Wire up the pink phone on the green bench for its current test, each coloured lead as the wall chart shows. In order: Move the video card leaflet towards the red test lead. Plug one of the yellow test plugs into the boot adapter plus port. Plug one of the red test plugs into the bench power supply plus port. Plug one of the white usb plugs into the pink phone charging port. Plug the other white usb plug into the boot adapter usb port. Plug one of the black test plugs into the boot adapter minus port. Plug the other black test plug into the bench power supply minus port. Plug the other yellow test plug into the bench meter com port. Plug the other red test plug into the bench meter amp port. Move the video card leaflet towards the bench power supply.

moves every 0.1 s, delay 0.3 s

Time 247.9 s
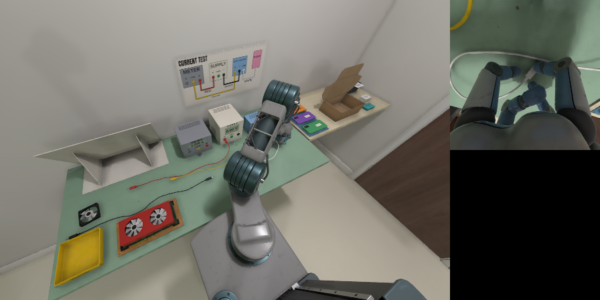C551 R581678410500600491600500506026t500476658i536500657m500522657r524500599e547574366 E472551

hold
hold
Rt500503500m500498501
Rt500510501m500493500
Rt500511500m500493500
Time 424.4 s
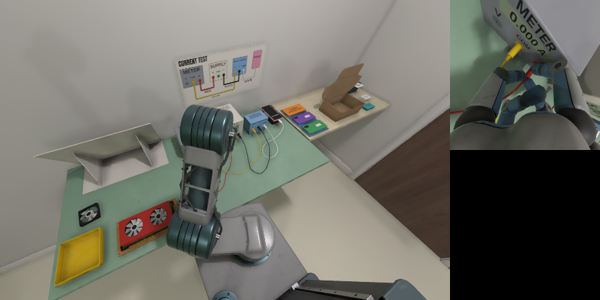C551 R482672389475583549589500546002t500488658i530500657m500509656r524500599e494560315 E472551

Rt500512492m500486492
hold
Rt500502498m500496497
R499500504502500501500t500504497
R498500505504500502500t500506496m500496497
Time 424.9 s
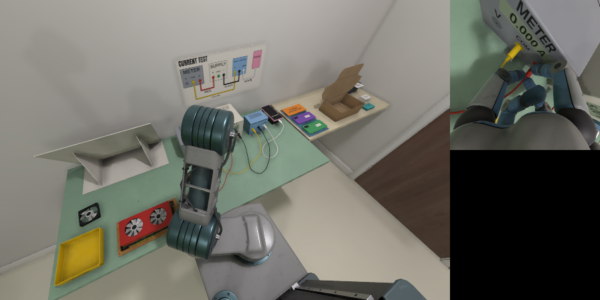C551 R482672390474583550589500546001t500489659i530500657m500509657r524500599e494560316 E472551

R497500507505500502500t500509494m500493495
R496500508505500502500t500511494m500491494
R496499509506499503500t500512495m500487493
R496499509506499503500
hold
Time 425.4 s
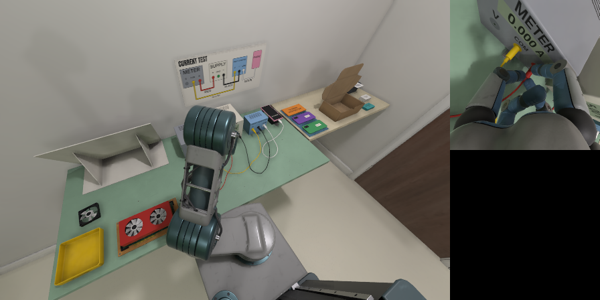C551 R481672391473580554589499546001t500489657i530500657m500509656r524500599e495561316 E472551

hold
R497499507
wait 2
R498499504
R499499502
R500499499
R501499497
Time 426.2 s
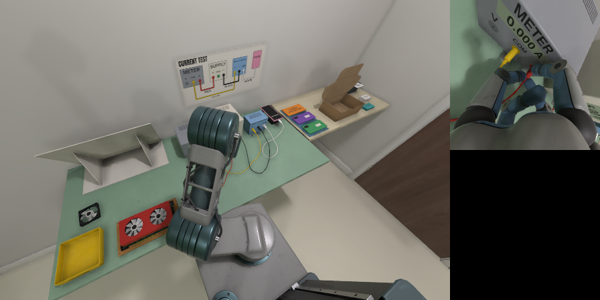C551 R481672392470576557589500546001t500490658i530500657m500510656r524500599e497563317 E472551

hold
R501500498
hold
hold
R502500498t500491499i503500500m500507500
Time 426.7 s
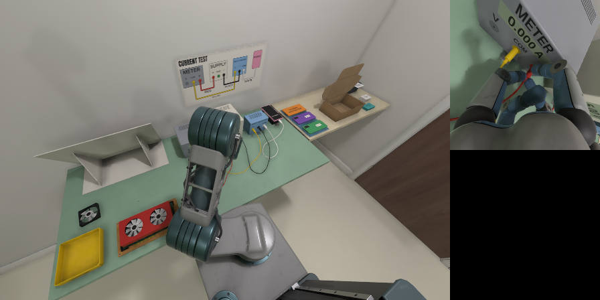C551 R481672391470575558589499546001t500490658i530500657m500511657r524500599e497562316 E472551

hold
Rt500491498
R500500500t500490500m500507500
Rt500495501m500506500
hold
Rt500501501m500502501
hold
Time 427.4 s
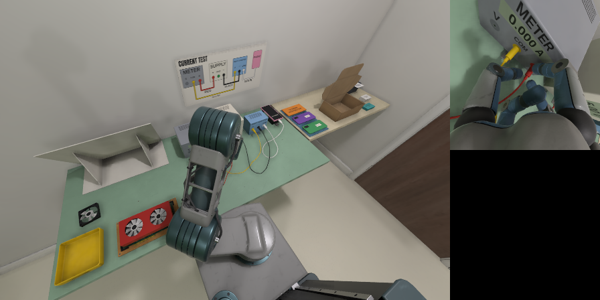C551 R482672390470575558589499546019t500479656i532500657m500518657r524500599e498562316 E472551

hold
hold
R502491495t500492500i498500500m500508500r487500530
R504482489t500483500i507500500m500517500r444500556e498490478
R508474482r447500550
R510470478501499500500r458500527
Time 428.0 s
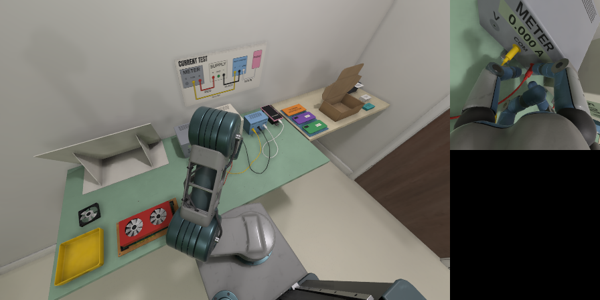C551 R482672390470576558589499546026t500477658i533500657m500522658r524500600e498562316 E472551

R504468477503494498500r474500510
R495468477505489496500
R487471482507486495500
R483476488507484495500
R482480492507483495500
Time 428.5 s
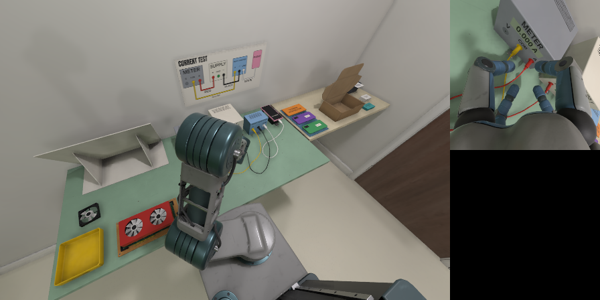C551 R484656380468574559586496551059t500461658i539500657m500539658r466500656e496554300 E472551

R481480492508483495500
R481479491508483495500
R481480491508483495500
R481480492508484495500
R481480493508484495500
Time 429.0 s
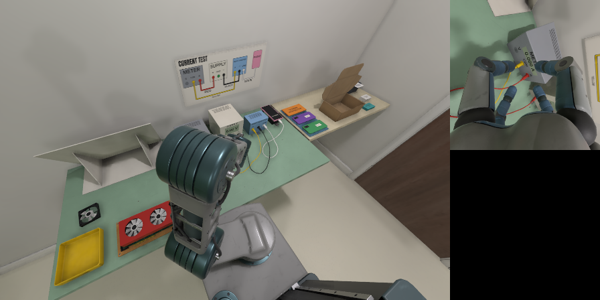C551 R475644373458569558566480572059t500461658i539500657m500539658r461500657e493551288 E472551

R479480493508484495500e491497492
R478481493508484495500e490497494
R477482494508483495500
R477481494508483495500
R476481495508484495500e493499496
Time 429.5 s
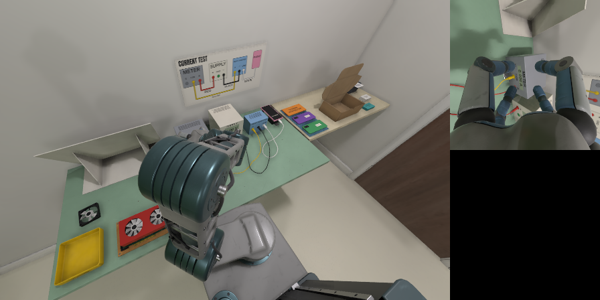C551 R464633369448566554539462584059t500461658i539500657m500539658r461500657e490549281 E472551

R474483496508484495500
R472483497508484495500
R472483496508483495500
R471483497508483495500
R469484499508484495500
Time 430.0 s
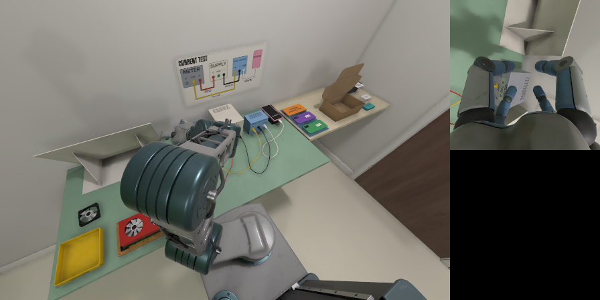C551 R451623366439564546508447584059t500461658i539500657m500539658r461500657e487548277 E472551

R468485499508484495500
R468485499508484495500
R467485500508484495500
R467485500508484495500
R467485500508483495500
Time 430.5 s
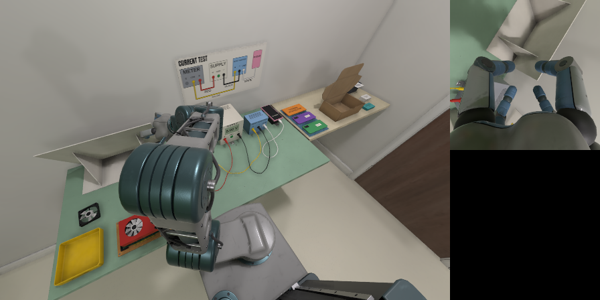C551 R434614365433564536478436573059t500461658i539500657m500539658r461500657e485548279 E472551

R467485500508483495500
R467485500508484496500
R466485500508484496500
R466485500508484495500
R466487500508484495500
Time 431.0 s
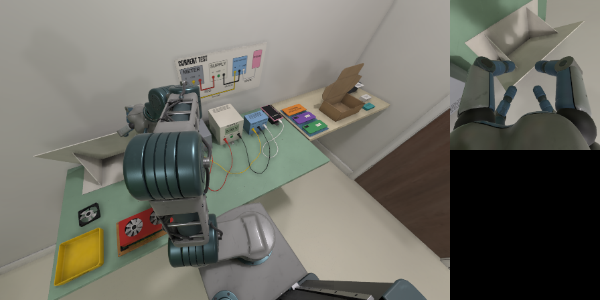C551 R416606364430567524451430552059t500461658i539500657m500539658r461500657e483549286 E472551

R464494501508485496500
R463502502507487497500
R467512503505490498500
R473519503503494498500
R479520503502497499500
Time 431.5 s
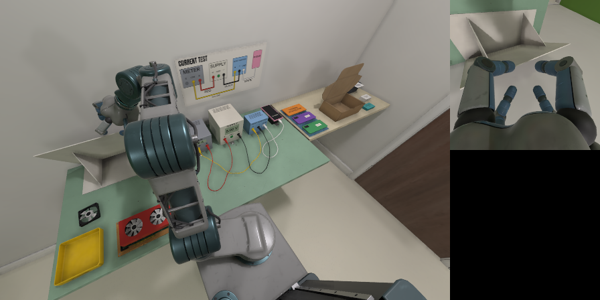C551 R397601364431571514433430525059t500461658i539500657m500539658r461500657e477551297 E472551

R483518502502498500500
R491511502
hold
R500500500500500500500
hold
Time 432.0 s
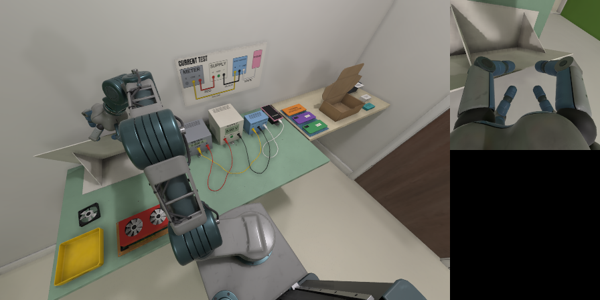C551 R384610365432573511429431515059t500461658i540500657m500539658r461500657e470556305 E472551

R500500500
R500501500
R496507499
R490514499
R486517499e491509502
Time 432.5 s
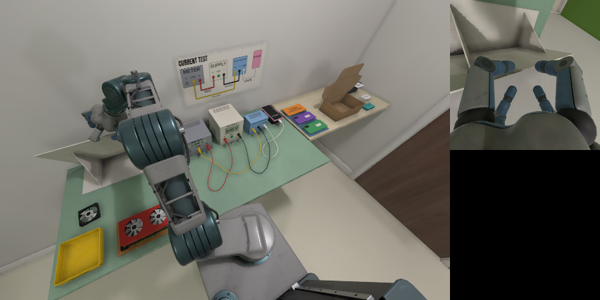C551 R384610366432573511429431515059t500461658i540500657m500539658r461500657e469556305 E472551

R486517500
R487515500
R488513501
R488512502
R489512502
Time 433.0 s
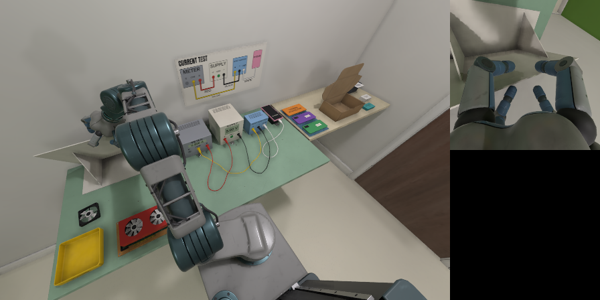C551 R378618365432573510429431515059t500461658i540500657m500539658r461500657e466559306 E472551

R493508501
hold
hold
hold
Rt500505500i495500500m500494500r505500500
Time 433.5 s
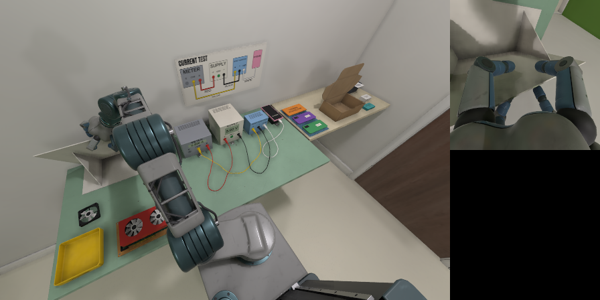C551 R373623366432573511429431515059t500461658i540500657m500539658r461500657e462562308 E472551

hold
Rt500505500i495500500m500494500r505500500
Rt500505500i495500500m500494500r505500500
Rt500505500i495500500m500494500r505500500
Rt500505500i495500500m500494500r505500500
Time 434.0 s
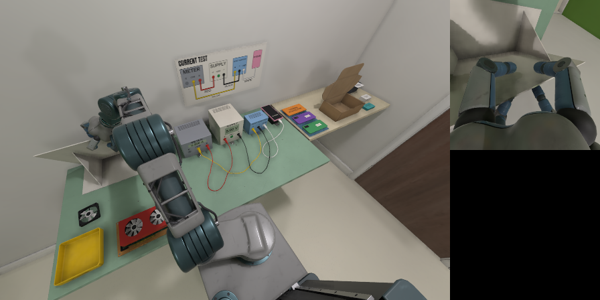C551 R373623366432573511429431515050t500465658i536500657m500534658r465500657e462562308 E472551

Rt500505500i495500500m500494500r505500500
Rt500505500i495500500m500494500r505500500
Rt500505500i495500500m500494500r505500500
Rt500505500i495500500m500494500r505500500
Rt500505500i495500500m500494500r505500500
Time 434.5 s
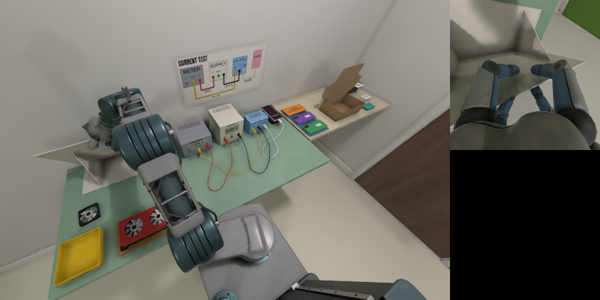C551 R373623366432573511429431515034t500473658i528500657m500526658r472500657e462562308 E472551

Rt500505500i495500500m500494500r505500500
Rt500505500i495500500m500494500r505500500
Rt500506500i495500500m500494500r505500500
Rt500506500i495500500m500494500r505500500
Rt500506500i495500500m500499499r505500500
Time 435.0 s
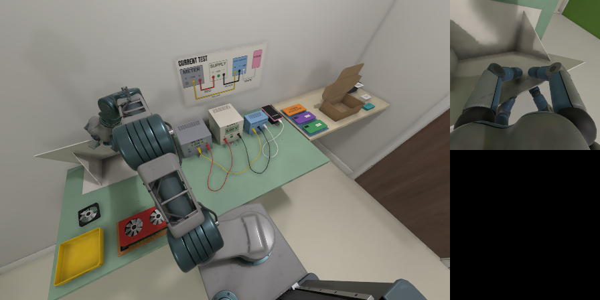C551 R373623366432573511429431515017t500481658i521500657m500517658r479500657e462562308 E472551

Rt500506500i495500500r505500500
Rt500501500i495500500r505500500
Ri495500500r500500499
Rt500504498i498500499m500497499r503500498
Rt500514493i485500491m500483491r518500490
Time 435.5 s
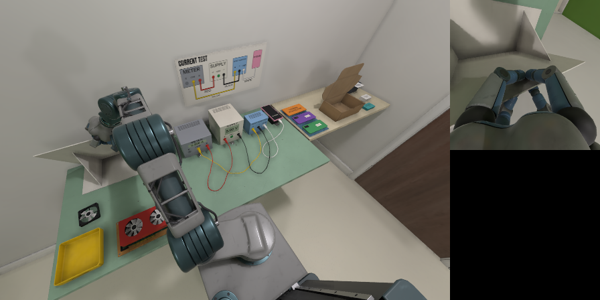C551 R373623366432573511429431515008t500488659i514500658m500515658r485500658e462562308 E472551

Rt500523486i471500479m500469479r532500479
Rt500528481i463500470m500462470r539500470
Ri464500471m500464472
Rr537500471
Rt500522486i471500479m500471480r531500479
Rt500519488i475500482m500474483r527500482
hold
Rt500520488
R501496499
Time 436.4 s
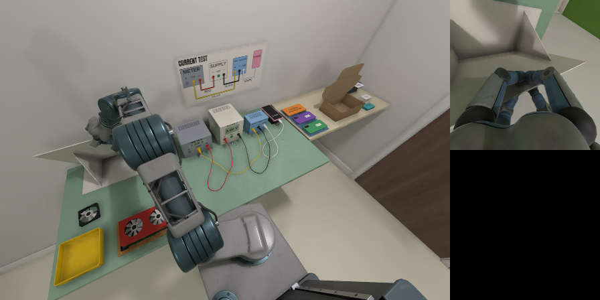C551 R373623366432573511429431515002t500490657i511500656m500512657r488500657e462562308 E472551

R502492498
R502488496
R503485495t500521487i473499481m500472481r529499480
R504481494t500523484i469499477m500469477r533499476
R506477492t500526483i466499474m500466474r536499473
R508474491t500527482i465499472m500464472r537499471
R509473490i465499472r537499471
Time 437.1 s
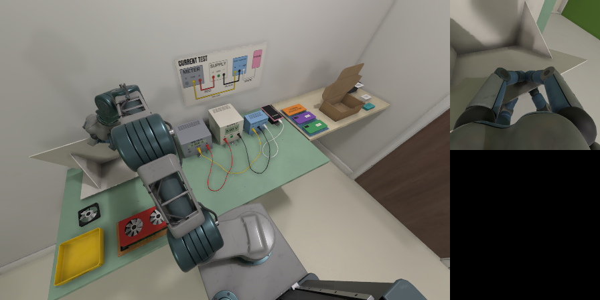C551 R374619364432573511429431515002t500490657i511500656m500512657r488500657e463560307 E472551

R509472490500499501500t500526482i465499472r537499471
R509471490
R508473490
R507476491500500500500
R505483494
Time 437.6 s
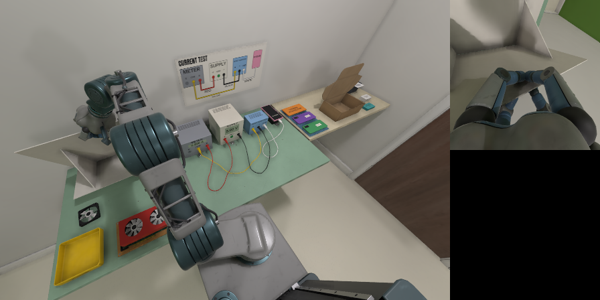C551 R378606360432572510429431515002t500491657i510500656m500512657r488500657e468556302 E472551

R503492498
R501497500
hold
hold
R510493500500503500500i465499472m499465472r537499471
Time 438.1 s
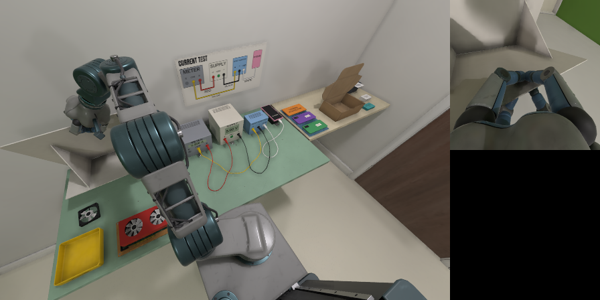C551 R381596356432572510429431515002t500491657i510500656m500512657r488500657e470553299 E472551

R520486499500507500500i465499472m499465472r537499471
R527481499500509500500i465499472m499465472r537499471
R529480499500509500500i465499472m499465472r537499471
R529480500500510500500i465498472m499465472r537498471
R530480499500510500500i465498472m499465472r537498471
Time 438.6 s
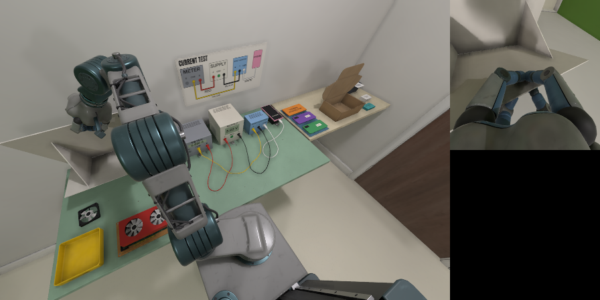C551 R385593356432572513430431519002t500491657i510500656m500512657r488500657e473552296 E472551

R531481499500510499500i465498472m499465473r537498471
R531483501500511499500i465498472m499465473r537498471
R531485503500512499500i465498472m499465472r537498471
R532486503500513499500i465498472m499465472r537498471
R533489504499514500500i465498472m499465473r537498471
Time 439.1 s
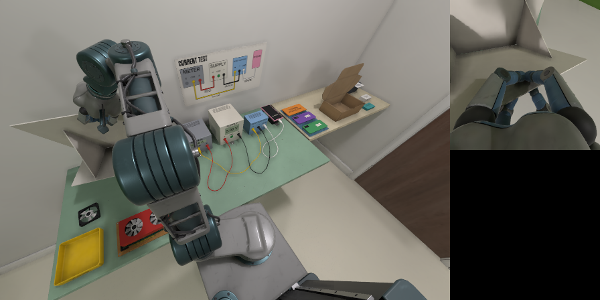C551 R401583356436572525434431531002t500491657i510500656m500512657r488500657e480548285 E472551

R534491505499515500500i465498472m499465473r537498471
R535493506500515499500i465498472m499465473r537498471
R534495506500515499500i465498472m499465473r537498471
R534496507500516499500i465498472m499465473r537498471
R534496508500516499500i465498472m499465473r537498471
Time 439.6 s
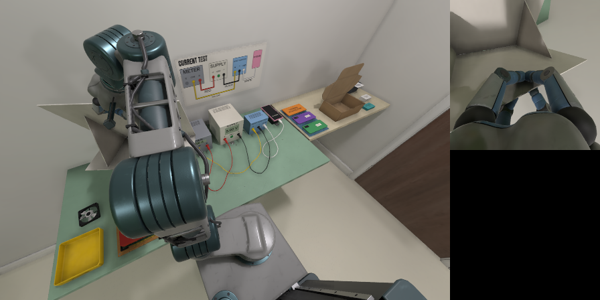C551 R418576358444573539444432547002t500491657i510500656m500512657r488500657e484548274 E472551

R534496507499516499500i465498472m499465473r537498471
R534496509499516499500i465498472m499465473r537498471
R534497510499516499500i465498472m499465473r537498471e500499490
R533497511499516499500i465498472m499465473r537498471e500499492
R532496511499516500500i465498472m499465473r537498471e501498496
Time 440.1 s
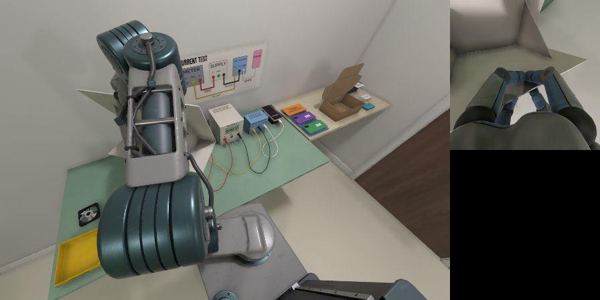C551 R437575362458574553459433562002t500491657i510500656m500511657r488500657e485549266 E472551

R532496514499516500500i465498472m499465473r537498471
R532495515499517500500i465498472m499465473r537498471
R532495516498517500500i465498472m499465473r537498471
R531496515498516500500i465498472m499465473r537498471
R532496515498516500500i465497472m499465473r537498471
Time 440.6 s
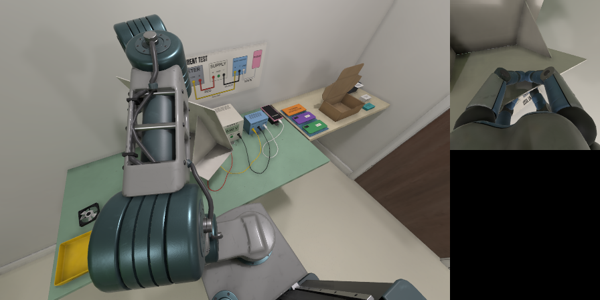C551 R454574368475576560479435573002t500491657i510500656m500512657r488500657e485548264 E472551

R533495514498516501500i465497472m499465473r537497471
R533495513498516502500i465497472m499465473r537497471
R533496512498516503500i465497472m499465473r537497471
R534496511499516503500i465497472m499465473r537497471
R535496510499515503500i465497472m499465473r537497471
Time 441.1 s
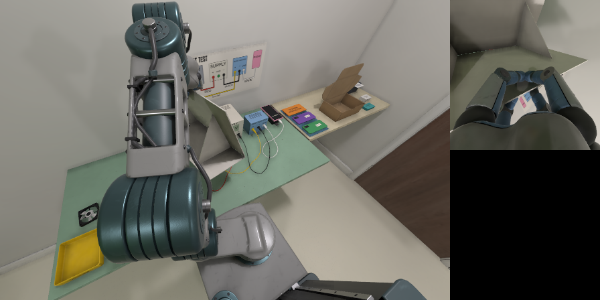C551 R472572376493578562504438579002t500491657i510500656m500511657r488500657e484548270 E472551

R534496508499515503500i465497472m499465473r537497470
R534497506499516503500i465497472m499465473r537497470
R534499505499517504500i465497472m499465473r537497470
R536501503499518504500i465497472m499465473r537497470
R536502502499519503500i465497472m499465473r537497470
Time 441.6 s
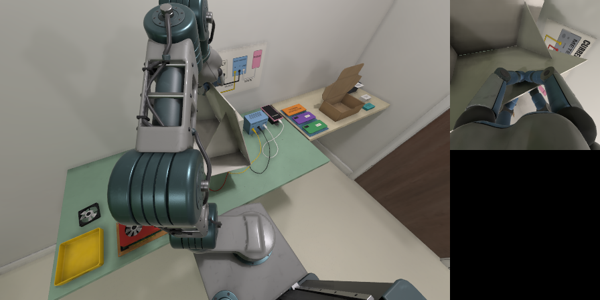C551 R490570382505580560530442576002t500491657i510500656m500511657r488500657e483548278 E472551

R534502499500519502500i465497472m499465473r537497470
R532505497501519502500i465497472m499465473r537497470
R532507496501519501500i465497472m499465473r537497470
R531508495500520501500i465497472m499465473r537497470
R529509494500520501500i465497472m499465473r537497470
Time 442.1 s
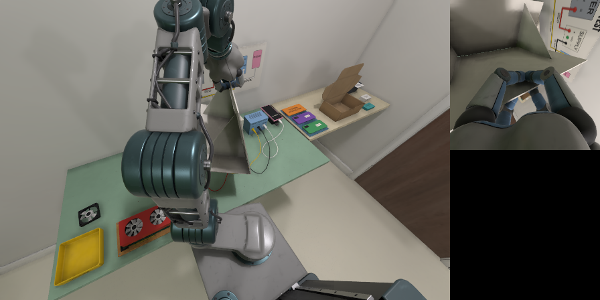C551 R508570383518582555557446562002t500491657i510500656m500511657r488500657e484548286 E472551

R528511492500519500500i465497472m499466473r537497470
R527512490500520500500i465497472m499466473r537497470
R526513489500520499500i465497472m499466474r537497470
R524515488499519499500i465497472m499466474r537497470
R523517486499519498500i465497472m499466474r537497470
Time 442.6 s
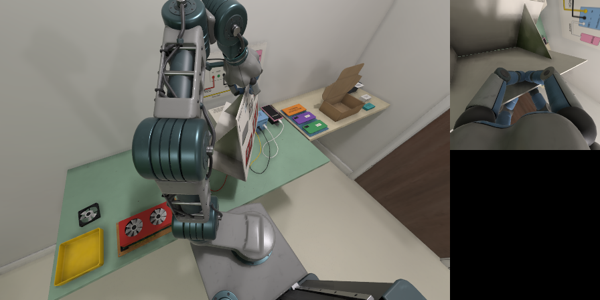C551 R525574380534582546576447537002t500491657i510500656m500511657r488500657e484548292 E472551

R522518485499520498500i465497472m499466474r537497470
R521519484499520498500i465497472m499466474r537497470
R521519483499519498500i465497472m499466474r537497470
R521519483499519497500i465497472m499466474r537497470
R520519483499519497500i465497472m499466474r537497470
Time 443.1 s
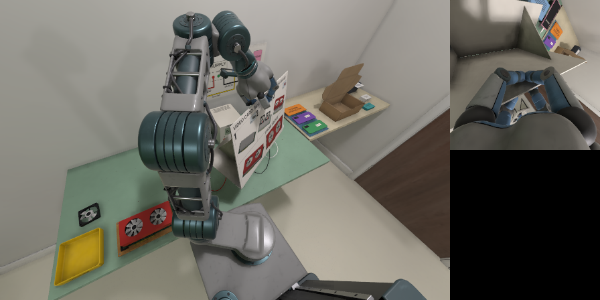C551 R538582373550581530584446508002t500491657i510500656m500511657r488500657e484549297 E472551

R518519486499518497500i465497472m499466474r537497470
R515521490498515498500i465497472m499466474r538497470
R510523495497511498500i465497472m499466474r537497470
R504523502496507497500i465497472m499466474r538497470
R499521506496503497500i465497472m499466474r538497470
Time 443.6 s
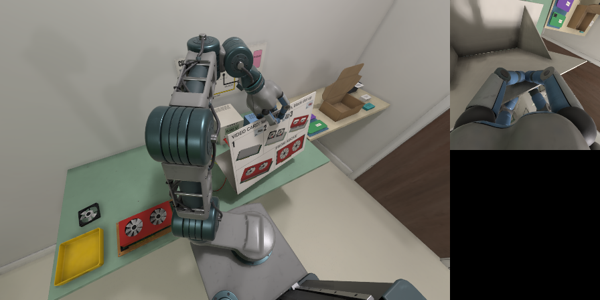C551 R549593363560579509579442479002t500491657i510500656m500511657r488500657e485549301 E472551

R496520508496500498500i465497472m499466474r538497470e498508515
R496518508496500499500i465497472m499466475r537497470
R497510505498500499500i465497472m499466475r538497470
Ri465496472m499466475r538497470
Ri465496472m498466474r538497470
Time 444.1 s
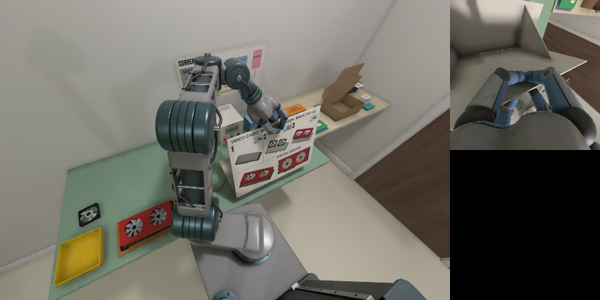C551 R551605364564577497574437475002t500491657i510500656m500511657r488500657e486552309 E472551

Ri465496472m498466475r538497470
R500501500i465496472m498466475r538496470
R499505502499500500500i465496472m498466475r538496470
R498509504498500499500i465496472m498466475r538496470
R497511505i465496472m498466475r538496470
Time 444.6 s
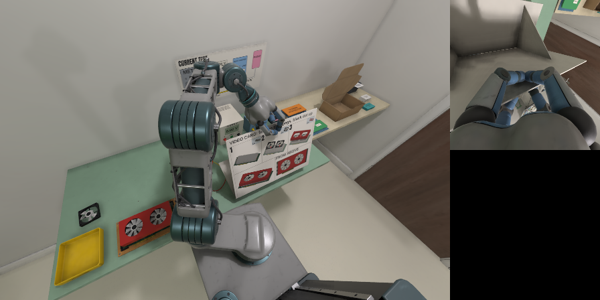C551 R551608365565576496573436476002t500491657i510500656m500511657r488500657e486554311 E472551

R497512505498499499500i465496472m498466475r538496470
R498511504i465496472m498466475r538496470
R498511505499500499500i465496472m498466475r538496470
R498510504499500499500t499526482i465496472m498467475r538496470
R498509504498499499500t499526482i465496472m498467475r538496470
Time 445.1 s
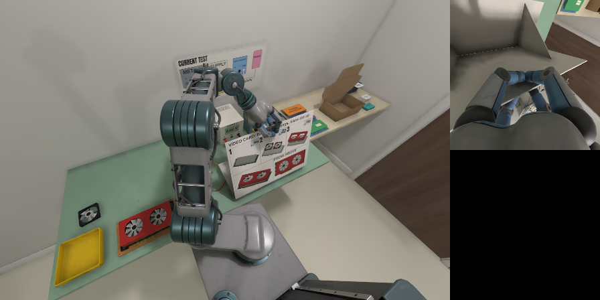C551 R550613367566575494572435477002t500491657i510500656m500511657r488500657e485555314 E472551

R498507503t499526482i465496472m498467475r538496470
R498507503499500499500t499526482i465496472m498467475r538496470
R498506502499500499500t499526482i465496472m498467475r538496470
R499505502t499526482i465496472m498467475r538496469
R499504502499500500500t499526482i465496472m498467475r538496469
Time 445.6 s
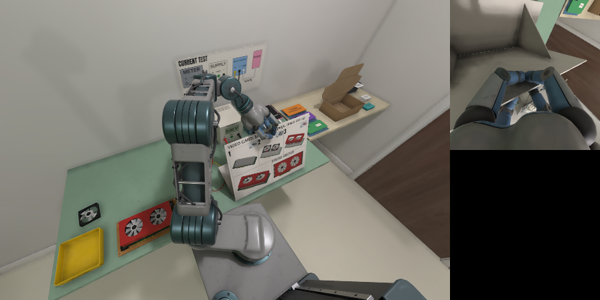C551 R549618369567574493572433480002t500491657i510500656m500511657r488500657e485557317 E472551

R499504502t499526482i465496472m498467475r538496470
R499503501499500500500t499526482i465496472m498467475r537496470
Rt499526482i465496472m498467475r537496470
Rt499526482i465496472m498467475r537496470
Rt499526482i465496472m498467475r537496470
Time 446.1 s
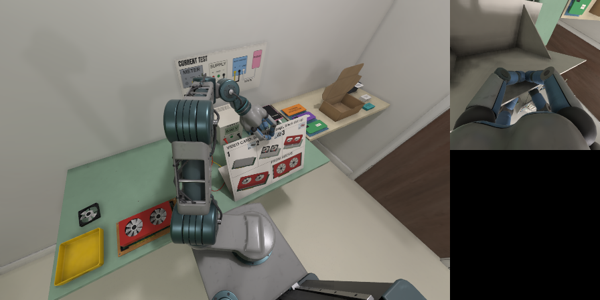C551 R548621371567573492571433481002t500491657i510500656m500511657r488500657e485558319 E472551

Rt500509493i485498489m499487491r518497487
Rt500491499i507500500m500507500r493500500
Rt500491499
Rt500491498i507500500m500507500r493500500
Rt500491497i507500499m500507499r493500499
R501500500t500486501i507500499m500507499r493500499
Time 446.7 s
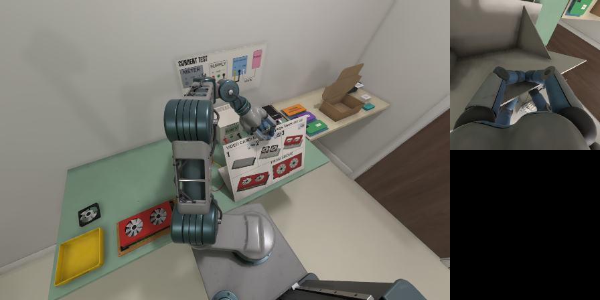C551 R548621371567573491571432481005t500488656i512500656m500513656r487500656e485558319 E472551

Rt500484503i507500499m500507499r493500499
Ri506500499m500509500r491500500
Rt500495502i506500499m500510501r490500501
Rt500499501i506500498m500508501r492500501
Ri507500499r495500501
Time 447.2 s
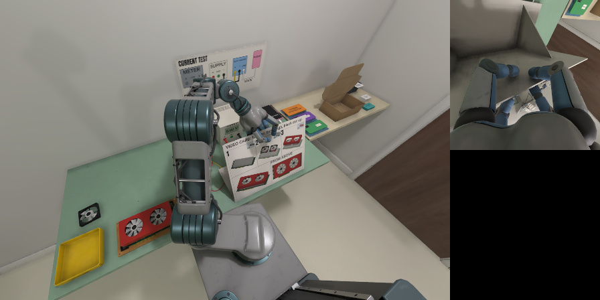C551 R548621370567573491571432481036t500469656i523500655m500524655r476500655e485558319 E472551

Ri509500500
Ri506500502m500501501
R500500501t500501500i502500503m500501501r499500501
R498497505502500501500i498500502
R495493509504500502500i498500502
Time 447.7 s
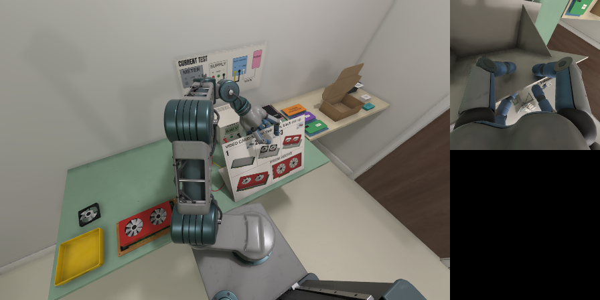C551 R548621370567573491571432481051t500464658i534500654m500534656r466500656e485558319 E472551

R493487511506500502500
R492482512507500503500
R491477511509500505500
R490474510511500506500
R487470506513500506500
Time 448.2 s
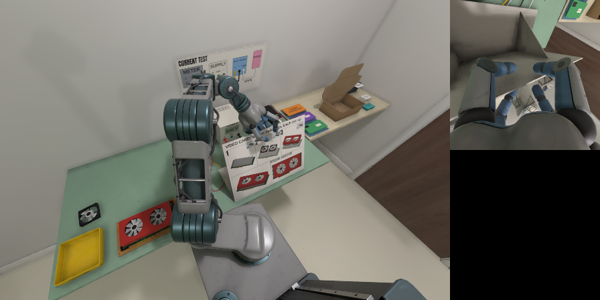C551 R546618374566575495573435477051t500465657i535500657m500535657r465500657e484558319 E472551

R485467502515500507500
R484467496516500508500
R484468491517500508500
R485471490516500508500
R486474491515500508500
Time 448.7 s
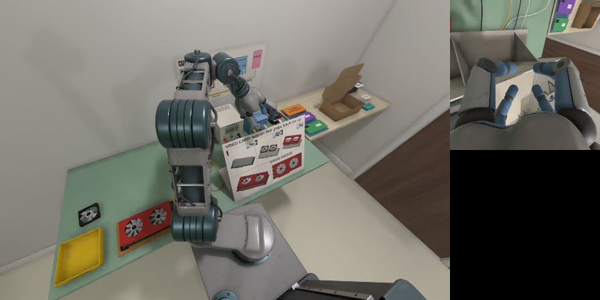C551 R540604378558581512579449465051t500465657i535500657m500535657r465500657e484553310 E472551

R489478493512500506500
R492483494509500504500
R495491497505500502500
R499498499502500501500
R500500501
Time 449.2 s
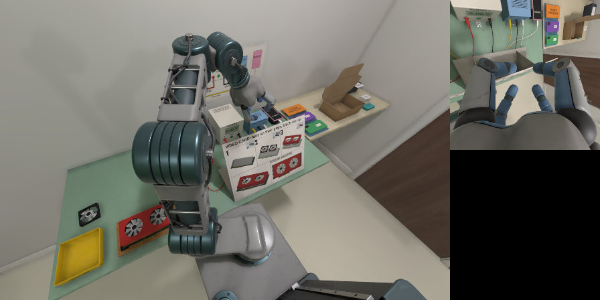C551 R532589375546581535584472453051t500465657i535500657m500535657r465500657e484549290 E472551

hold
hold
hold
hold
hold
